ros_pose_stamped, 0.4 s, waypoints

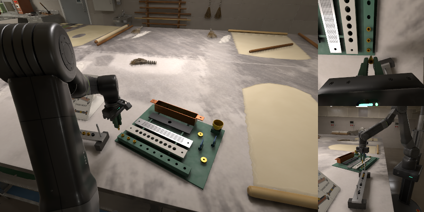R 420 -347 132, 0 0 -100, -30 95 0, 15. Base. Camera -111 -66 677, 53 -59 -61, -74 -67 0
pose: {position: {x: 0.4195, y: -0.3472, z: 0.1317}, orientation: {x: 0.150, y: -0.989, z: -0.001, w: 0.002}}
gripper: {position: 0.0147}
base: {forward: 0.0000, left: 0.0000, turn_left: 0.000}

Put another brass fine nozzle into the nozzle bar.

pose: {position: {x: 0.5707, y: -0.2780, z: 0.1249}, orientation: {x: 0.224, y: -0.975, z: 0.002, w: 0.001}}
gripper: {position: 0.0000}
base: {forward: 0.0000, left: -0.0001, turn_left: 0.000}
